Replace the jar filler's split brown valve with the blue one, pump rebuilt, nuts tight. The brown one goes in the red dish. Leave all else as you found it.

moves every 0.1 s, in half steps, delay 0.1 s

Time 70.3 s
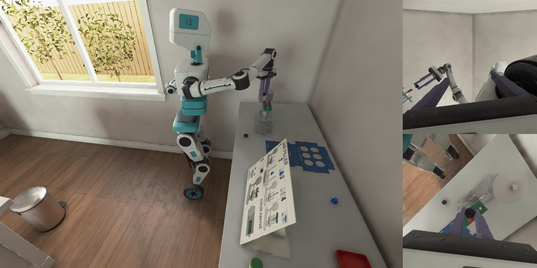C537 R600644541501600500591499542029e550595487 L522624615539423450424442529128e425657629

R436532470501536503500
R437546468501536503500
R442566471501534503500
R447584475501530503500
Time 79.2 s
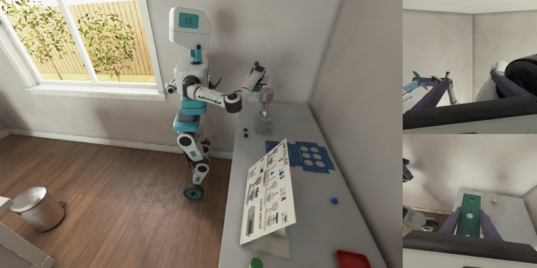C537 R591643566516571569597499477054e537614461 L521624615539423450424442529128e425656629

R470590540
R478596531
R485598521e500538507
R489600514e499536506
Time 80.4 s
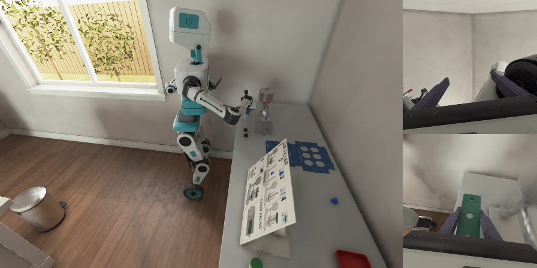C537 R583694578516571569597500478054e537636466 L522624615539423450424442529128e425657629

hold
hold
R500500500
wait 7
R500500500500500500526
hold
hold
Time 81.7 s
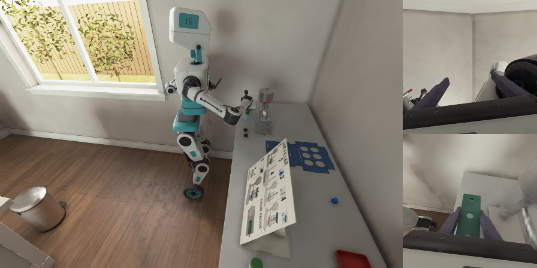C537 R583694578516571569597500478054e537636466 L521624615539423450424442529128e425657629

hold
hold
hold
hold
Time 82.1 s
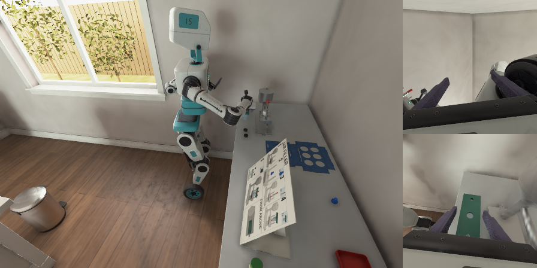C537 R583694578516571569597500478080e537636466 L521624615539423450424442529128e425657629

hold
R500470500
R500438496500500500460
R499418476500502500460
R495412455500502500460
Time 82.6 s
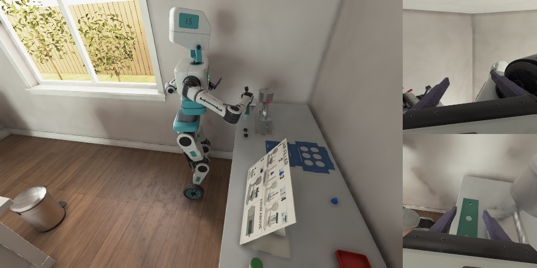C537 R583682576517571569597500477080e536631463 L522624615539423450424442529128e425657629

R503412438
R514416431499502502462
R528418432499506502500
R537418436500506500500
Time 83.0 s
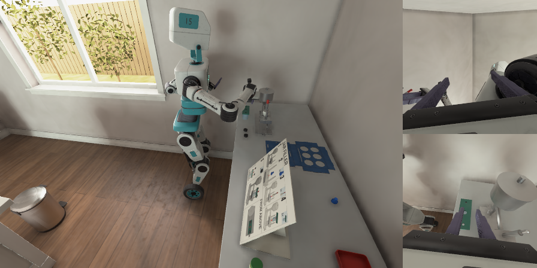C537 R586663562519571568597500474036e530622455 L521624615539423450424442529128e425657629

R548418438500508500500
R554420439499510502500
R559422442499510502500e503464499
R562428445500510500500e509468505
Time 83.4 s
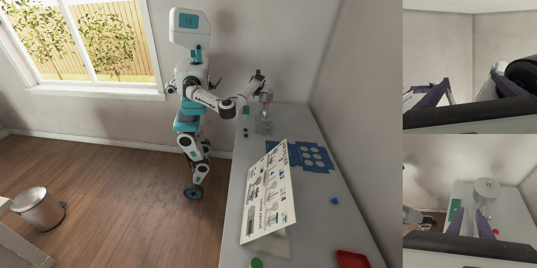C537 R597646548523571567595500467036e529615453 L521624615539423450424442529128e425657629

R561446443500510500500e504480505
R556470448500510500500e507486507
R538498465e503498502
R519518484501504498500e499508497
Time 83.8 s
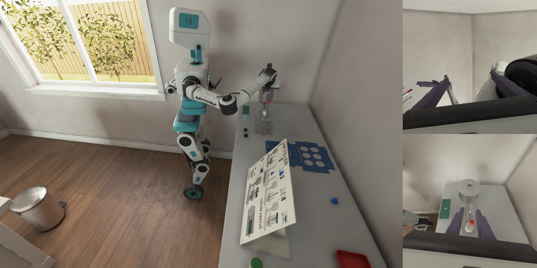C537 R608638538526571565592501462036e530612454 L522624615539423450424442529128e425656629

R509522494
R502516497
hold
R500502500
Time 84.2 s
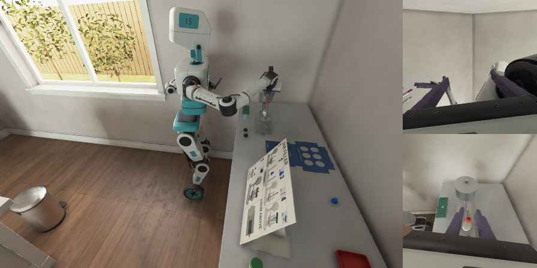C537 R609642537528571565592500461036e530613454 L522624615539423450424442529128e425656629

hold
hold
R500522500
R500544500
R501550498
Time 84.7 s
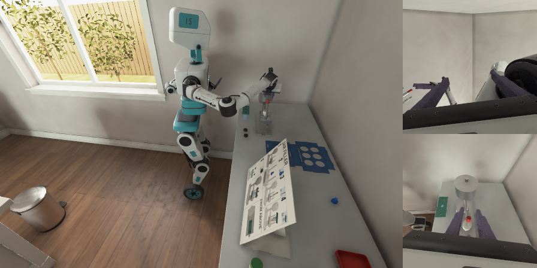C537 R609645537528571565592500461036e529614454 L521624615539423450424442529128e425656629

R501544498
R500534500
R499524502
R500516500
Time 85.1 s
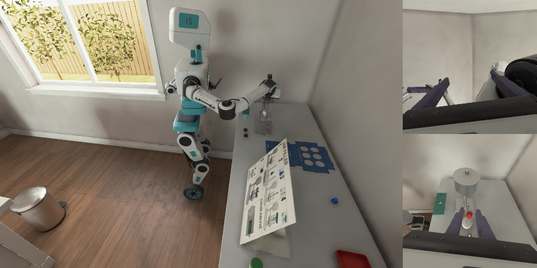C537 R610654537528570565592500461036e528619453 L521624615539423450424442529128e425656629

R500510500
hold
hold
R500500500500500500464
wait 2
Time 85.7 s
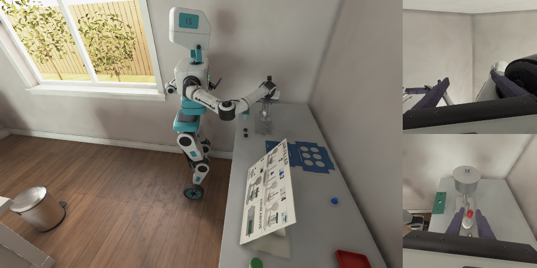C537 R610655537528570565592500461036e528619453 L521624615539423450424442529128e425656629

hold
hold
hold
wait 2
R500476500
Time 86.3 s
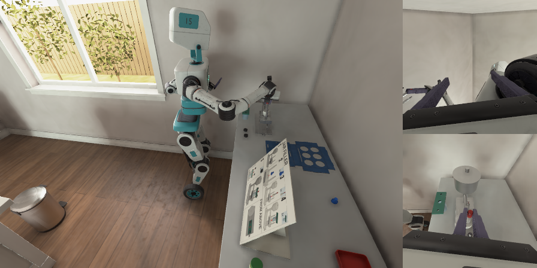C537 R610655537528570565592500461015e528619453 L521624615539423450424442529128e425656629

R497452501
R485442505
R468452513
R445488520
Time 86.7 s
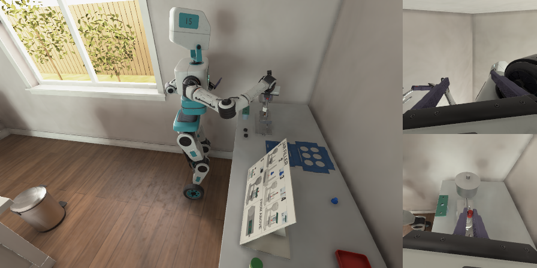C537 R606645538528571565592500461015e528615452 L522624615539423450424442529128e425656629

R423528525
R417550528e460508473
R421558529
R429568527
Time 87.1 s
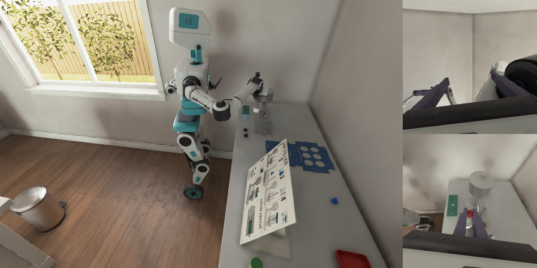C537 R591652543528570565592500460015e521616447 L521624615539423450424442529128e425657629

R439580523
R453588516
R468592511
R482584506
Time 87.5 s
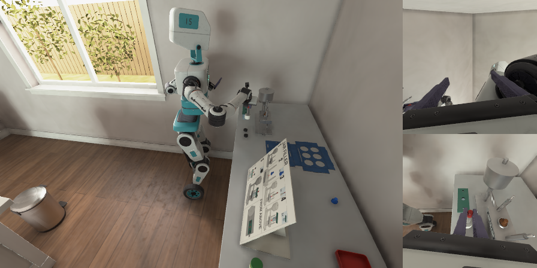C537 R579673548528570565592500461015e514624444 L521624615539423450424442529128e425657629

R492570502
R497550501
R500532500
R500520500
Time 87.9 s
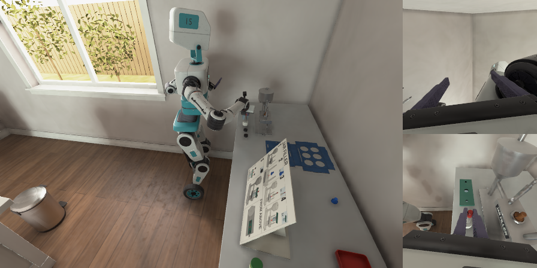C537 R577685549528570565592500461015e514628445 L522624615539423450424442529128e425657629

R500512500
R501506498
hold
hold
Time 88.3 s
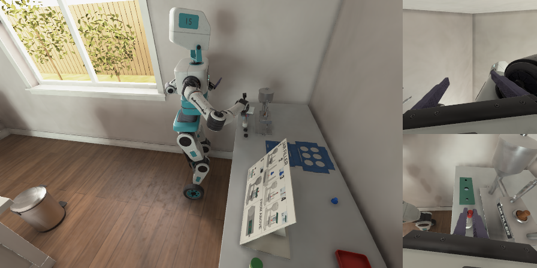C537 R578686549528570566592500461015e514629445 L521624615539423450424442529128e425657629

R500500500500500500500
hold
hold
hold
R500500500500500500521
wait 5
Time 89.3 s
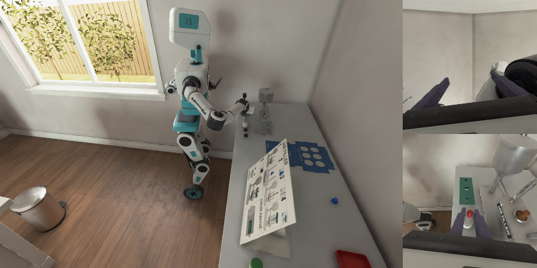C537 R578686549528570566592500461036e514629445 L521624615539423450424442529128e425657629

hold
hold
R500470500
R501442498497502501496
R510436495496510502500
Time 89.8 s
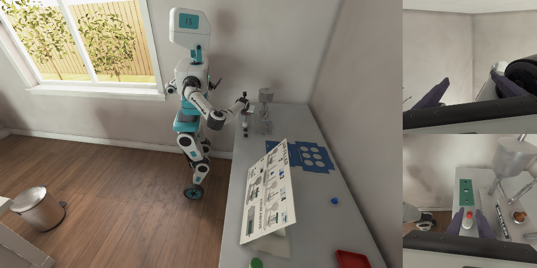C537 R578682548528570565592500461036e513628445 L522624615539423450424442529128e425657629

R524444491494518506500
R531460488494524506500
R533476488494528506500
R533484488494530506500
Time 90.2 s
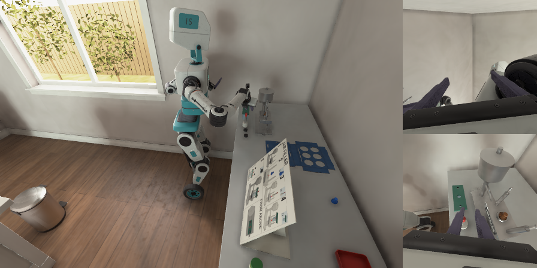C537 R584671546535575556584502445032e517623446 L521624615539423450424442529128e425657629

R534486486493532503500
R533490485494532501500
R533490485497530501500
R534492486497530501500e522488514
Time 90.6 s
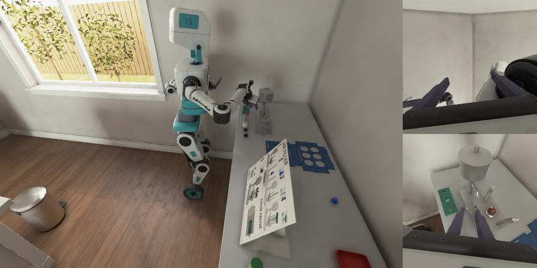C537 R590668543545577545570501429032e521621448 L521624615539423450424442529128e425657629

R534492486497532501500
R533490488498532499500
R534490486499530497500
R533490485500530496500
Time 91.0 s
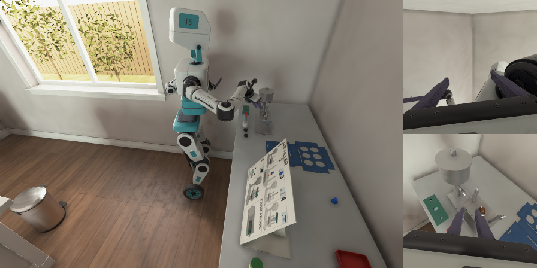C537 R599666540555578531549500413032e527620452 L521624615539423450424442529128e425657629

R533492485500532493500
R533492485500532493500
R532492487501530494500
R531490488504526493500
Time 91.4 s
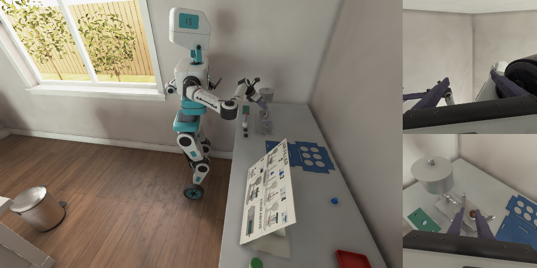C537 R605664537563575519530499405032e531620455 L521624615539423450424442529128e425657629

R525492490503522492500
R517494492501516494500
R510498495502510497500
R507498497501506498500
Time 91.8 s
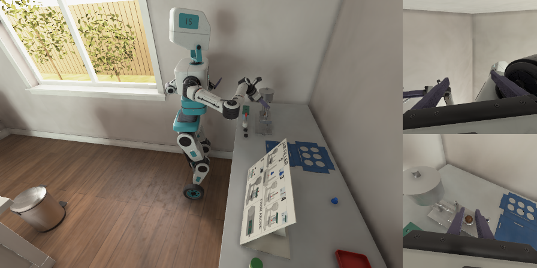C537 R610663535569571510514500401032e534621459 L521624615539423450424442529128e425657629

R504500498499504497500
R503500499
hold
hold
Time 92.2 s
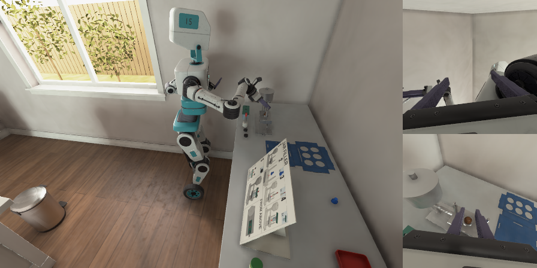C537 R611663535570571509513500401032e535622459 L521624615539423450424442529128e425657629

R500526500
R500552500e497516501
R500552500e497516501
R500538500e498518503
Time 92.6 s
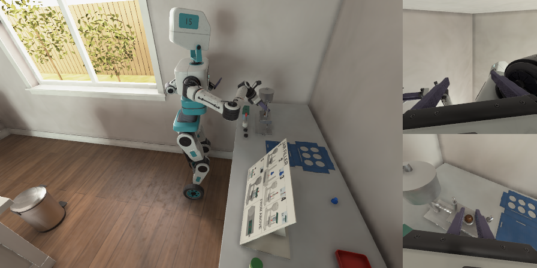C537 R611671535570571509513500401032e534625459 L522624615539423450424442529128e425657629

R498526499
R500516500
R500508500
hold
